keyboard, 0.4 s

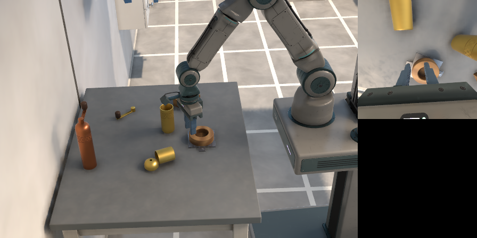R -13 1088 1464, 0 100 1, -41 -1 91, 31. Base. Camera 1175, -3 58 81, 100 5 0

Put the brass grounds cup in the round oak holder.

> a36 f3 s26 i6 e1 l13 z45
